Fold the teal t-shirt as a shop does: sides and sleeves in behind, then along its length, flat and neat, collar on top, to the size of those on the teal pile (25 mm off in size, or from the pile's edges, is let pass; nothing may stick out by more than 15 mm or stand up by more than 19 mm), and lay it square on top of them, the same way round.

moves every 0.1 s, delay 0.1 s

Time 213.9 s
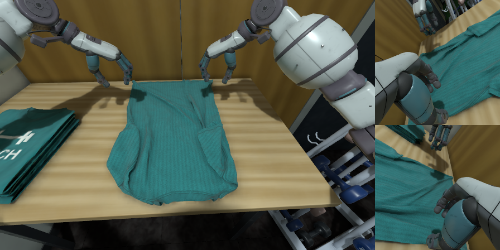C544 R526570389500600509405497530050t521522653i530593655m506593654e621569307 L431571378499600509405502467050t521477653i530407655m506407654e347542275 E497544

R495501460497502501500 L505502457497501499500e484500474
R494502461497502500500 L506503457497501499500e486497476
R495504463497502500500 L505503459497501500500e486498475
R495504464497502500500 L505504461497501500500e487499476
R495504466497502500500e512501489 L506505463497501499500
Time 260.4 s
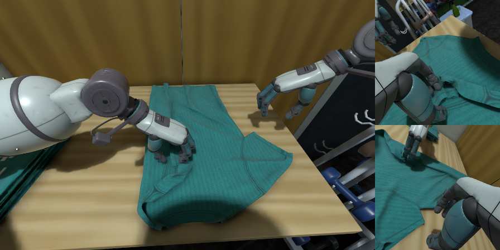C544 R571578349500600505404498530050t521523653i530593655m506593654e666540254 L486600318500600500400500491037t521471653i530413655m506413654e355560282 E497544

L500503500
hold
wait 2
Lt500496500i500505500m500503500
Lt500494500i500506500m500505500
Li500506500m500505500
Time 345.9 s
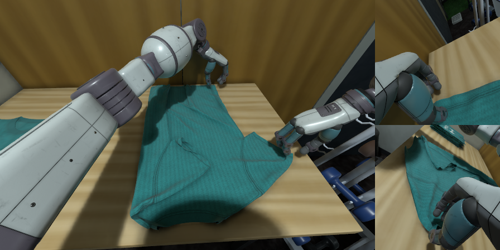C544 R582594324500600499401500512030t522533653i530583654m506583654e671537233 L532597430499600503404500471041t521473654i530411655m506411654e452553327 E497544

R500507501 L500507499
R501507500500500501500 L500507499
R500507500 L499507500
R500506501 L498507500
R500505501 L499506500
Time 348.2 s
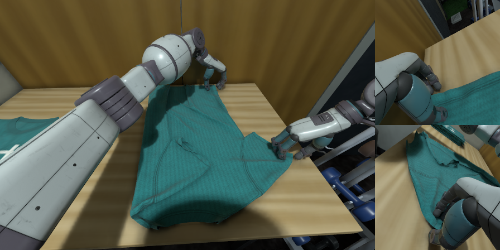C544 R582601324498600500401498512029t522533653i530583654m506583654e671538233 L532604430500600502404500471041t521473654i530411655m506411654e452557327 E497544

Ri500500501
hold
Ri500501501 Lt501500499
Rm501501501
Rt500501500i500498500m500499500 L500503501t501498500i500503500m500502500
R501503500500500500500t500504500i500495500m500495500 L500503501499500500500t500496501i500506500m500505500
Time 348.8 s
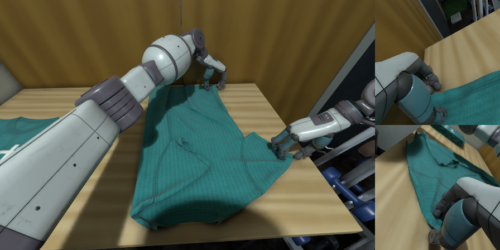C544 R582601324497600500401497512029t522533653i530581655m506582654e671538233 L532604430500600502404500471040t521473653i530412655m506412654e452557327 E497544

R501503500500500501500i500494500 Li500506500m500505500
R502503500501500502500t499504500i500494500m500495500 L501503501499500501500t500495500i500506500m500505500
Rt499503500i500494499m500495500 Lt500494500i500506500m500505500
R501503501500500501500t499503500i500494499m500495500 Lt500494500i500506500m500505500
R500503501t500503500i500494500m500495500 L500503500500500500500t500495500i500506500m500505500
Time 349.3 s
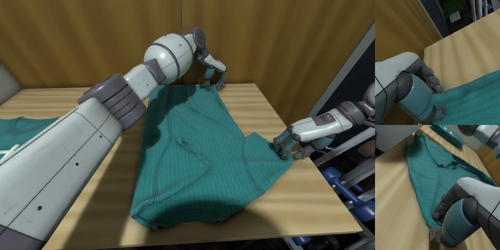C544 R582601324495600501401495512016t522537653i530573654m506574654e671538232 L532604430498600501404498471026t521467654i530422655m506420655e454555327 E497544

Rt500504500m500495500 Lt501494500i500506500m500505500
Rt500505500i500495500m500495500 L499504501t501494500i500506500m500505500
Rt500506500i500494500m500495500 Lt501493500i500507500m500505500
Rt500506500i500494500m500495500 L500504501t500493500i500507500m500505500
R500503501t500507500i500493499m500495500 Lt500492499i500507499m500505500
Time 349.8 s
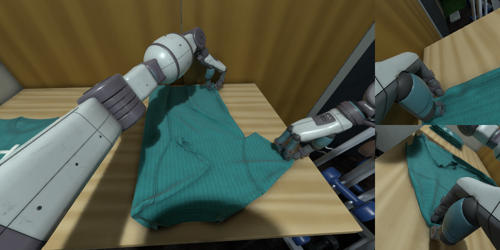C544 R582601324495600501401495512005t522541654i530566655m506567655e671538232 L532604430498600501404498471010t521461654i530432655m506428655e454555327 E497544

Rt500507500m500494500 Lt500492499i500508499m500505500
Rt499508499 Lt501497499m500506500
Rt499509499m500496499 Lm500506499
R500503501 Lm500506499
Rt500510497i500494498m500497499 Lt501495499i500503499m500502499
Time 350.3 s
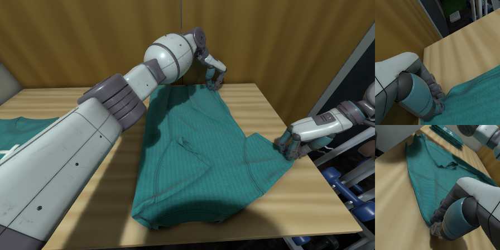C544 R582601324495600501401495512000t522545655i530564655m506562655e671538232 L532604430498600502404498471002t521459654i530438655m506434655e454555327 E497544

Rt501515495i499490496m501495498 Lt501490498i500506498m500502499
R500502500t501519493i499488495m501494497 Lt502485496i499509497m501503498
Rt501519494 Lt502483495i499510496m501505497
R501503501
hold
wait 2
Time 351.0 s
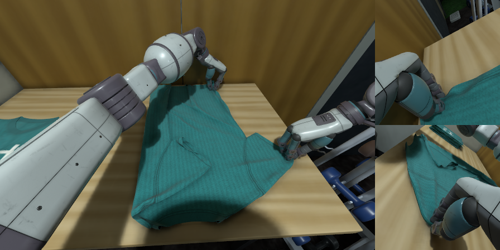C544 R582601324495600501401495512000t522546654i530564655m506561655e671538232 L532604430498600501404498471001t521458654i530438655m506434655e454555327 E497544

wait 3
R501500501 L500502501
R501498501 L500500501
R501495501 L501497500500500499500e496495501
R501492500499500500500 L501494500500500498500e494493501
R501491499 L501491500e497491502
R501492500500500501500 L503492500500500500500e501491501
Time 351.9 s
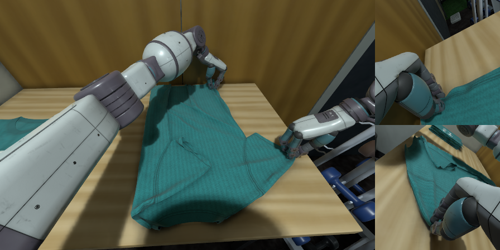C544 R582598324495600500401495512000t521546654i530564655m506561655e671537232 L532602430499600501404500471001t521458654i530438655m506434655e453553327 E497544

R501492500500500502500 L504492500500500502500e506489502
R500493499499500503500 L505493500500500503500e508488501
R500494499499500503500 L504494500500500503500e508488501
R500495499500500503500 L503495500e506489502
L501498500500500501500e503494501
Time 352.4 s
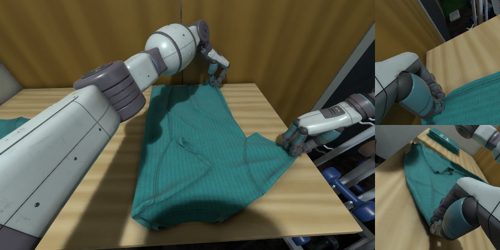C544 R582595324490599499401490512000t521546654i530564655m506561655e671537230 L534598430495600501404496471001t521458654i530438655m506434655e456547328 E497544

hold
hold
hold
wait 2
R498495500 L500499500
R497490500
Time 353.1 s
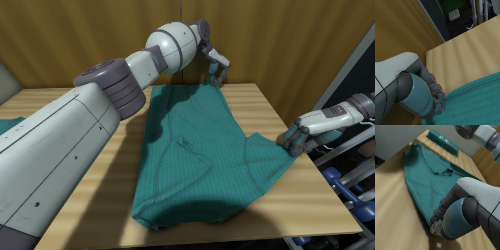C544 R582594324489599499401490512000t521546654i530564655m506561655e671537230 L534598430495600501404495471001t521458654i530438655m506434655e456546328 E497544

R496487500 L499499500
R495485500 L499498500
R493484500 L499498500
R492483499 L499498499501500499500
R491482499 L498498499
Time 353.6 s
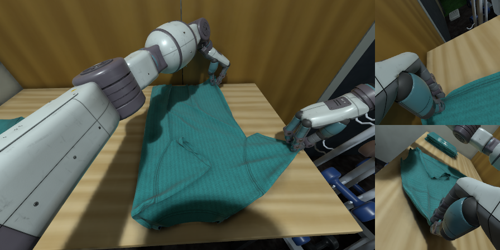C544 R579586324489599500401490512000t521546654i530564655m506561655e671536231 L534597430495600502404496471001t521458654i530438655m506434655e454546328 E497544

R490480499500499500500 L497497500
R489479499 L497496500
R488479499 L497497500
R486479499 L497497500501500499500
R484478499500500499500 L496496499e490498502
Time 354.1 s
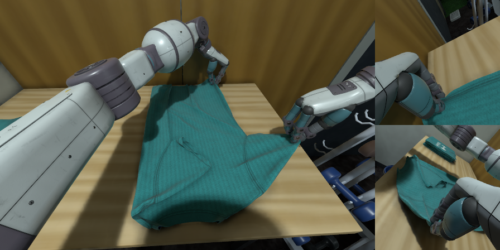C544 R573575323490599499401490511000t521546654i530564655m506561655e670537236 L532595430496600503404497471001t521458654i530438655m506434655e451546328 E497544

R481477499500499498500 L495496499500500499500e491497501
R479477498500499498500 L494495500500500498500
R477477498500499497500 L494496500
R475479498500499497500 L493497499500500498500
R473481499500499498500e492497528 L493496499
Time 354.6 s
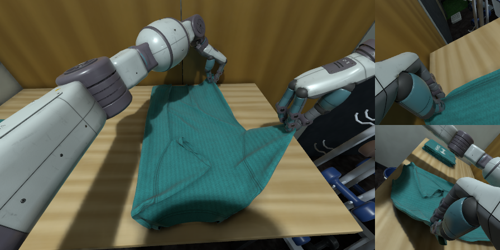C544 R562562322494600500401494510000t521546654i530564655m506561655e667538249 L530593429498600503404499471001t521458654i530438655m506434655e446546328 E497544

R472484498500500498500 L491496500500500499500
R470486498500500497500 L492495499500501498500
R468488497500499496500 L491497499501500497500
R466489498501499496500 L490497500501500497500
R464491498500499496500e480494540 L489498499501500497500
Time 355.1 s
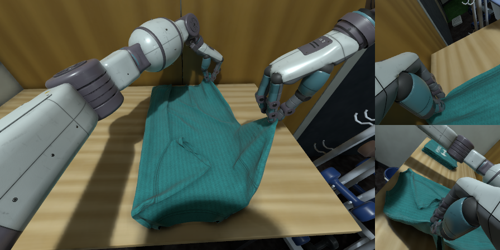C544 R546555321500600500400500509000t521546654i530564655m506561655e660537267 L525591429502600504404503471001t521458654i530438655m506434655e439548328 E497544

R463492497500499496500e479493540 L489498498501500497500
R463494498501500497500e477494538 L489498499500500497500
R463497498501499496500e475493538 L489498500500500497500
R464501497500499496500e471492538 L489500499500500496500
R464504497500499496500e470493536 L489502499500500496500
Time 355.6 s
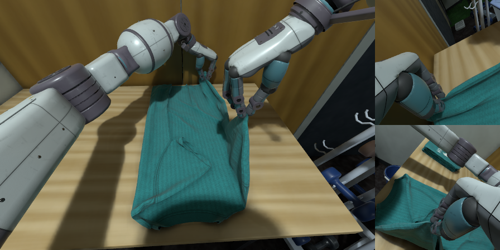C544 R526552319508600501401508507000t521546654i530564655m506561655e646532289 L520590428508600505405509471001t521458654i530438655m506434655e430550327 E497544

R463507498500499495500e468493536 L488502500500500495500
R464508498501500495500e467493534 L489502499501500495500
R465510497501500495500e468493531 L488505499500500495500
R467511497500499496500 L491503499500500495500
R470512497500499496500 L492504499500500496500
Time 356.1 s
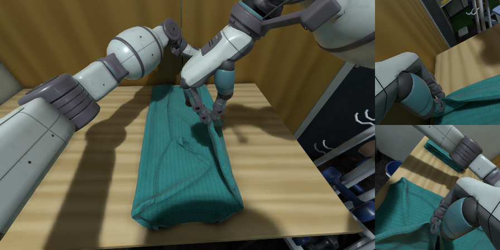C544 R507556318518598501402518506000t521546654i530564655m506561655e629529307 L514591428517598506406518471001t521457654i530438655m506434655e423556325 E497544

R472515497500499496500 L492504500500500496500
R473517498501499496500 L493504500500500495500
R474519498501500496500 L493505499500500496500
R476520498500500496500e472501517 L493506499500500496500
R478522498500499497500e475501514 L494504500501500496500
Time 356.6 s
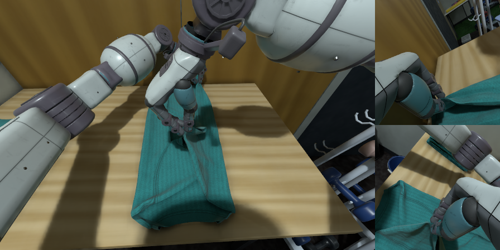C544 R492565316527596501404526505000t521546654i530564655m506561655e612529318 L511593427524597506408525471001t521457654i530438655m506434655e419561322 E497544

R480522498501499497500 L495505499501500496500
R483521498501499497500 L496505499500500496500
R485521498500500497500 L496504500500500497500
R487520499500500497500 L496504500500500497500e495503498
R489520499500500497500 L497504500500500497500
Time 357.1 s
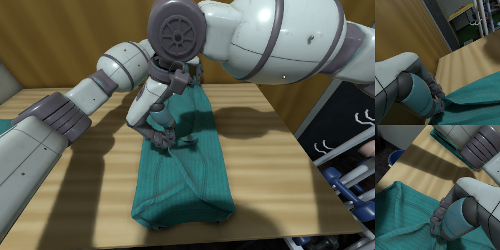C544 R483577315533594501406533504000t521546654i530564655m506561655e600532324 L508596427531595507410531471001t521457654i530438655m506434655e416565321 E497544

R491518499501500498500 L497504500500500497500
R492518498500500498500 L499503500500500497500
R493516499500500498500 L499503500500500498500
R494515499 L499503500500500498500
R495514500501500499500 L498503500500500498500
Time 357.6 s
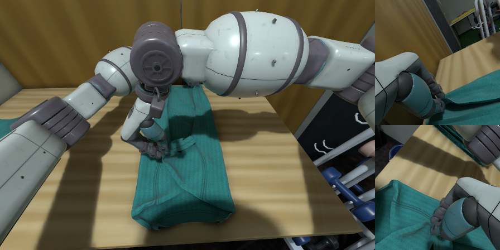C544 R478586315538593501407538504000t521546654i530564655m506561655e594536327 L507598427535593507411536471001t521457654i530438655m506434655e415568320 E497544

R497512500e494501501
R498506500500499499500 L500501500
hold
R500500499500500500500
R500500500
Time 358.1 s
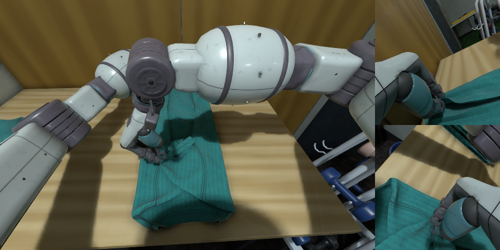C544 R477591315539592502408539504000t521546654i530564655m506561655e592537328 L507599427537593507412537471001t521457654i530438655m506434655e415569320 E497544

hold
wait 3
R500501500 L499500500500500499500
R500502499 L499500501
R499504499500500499500 L498500502501500499500
R499504499 L499500502
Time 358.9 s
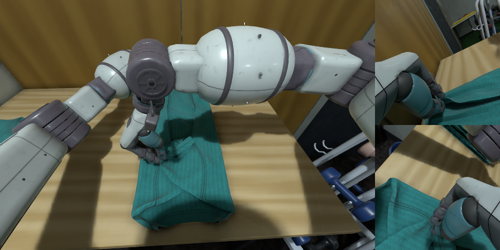C544 R477592315539592502408539504000t521546654i530564655m506561655e592537328 L507599428538592507412538471001t521457654i530438655m506434655e415569319 E497544

R499504499500500499500 L498501502
R499505499 L498501503500500499500
R499505499500500499500 L498501503
R499505499 L498501503500500499500
R499505499500500499500 L498501504
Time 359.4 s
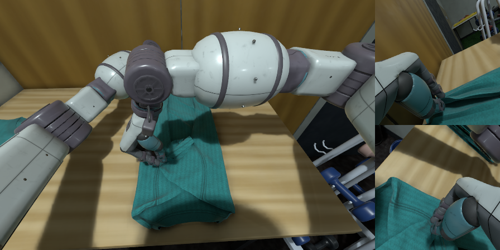C544 R476594314541591502409541504000t521546654i530564655m506561655e590538328 L506599429539592507413539472001t521457654i530438655m506434655e416569320 E497544

R499505498 L498501504500500499500
R500504499501500499500 L498501503
R500503499 L498501502501500499500
L499501501
hold
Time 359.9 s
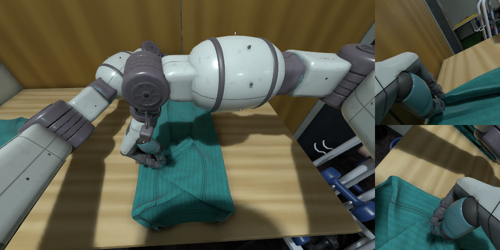C544 R476596314542591503409542505000t521546654i530564655m506561655e589539329 L505600431541591508413541472001t521457654i530438655m506434655e417570320 E497544

hold
hold
L502500498
R500501500 L504500496
L506500496
R500501500 L506500496
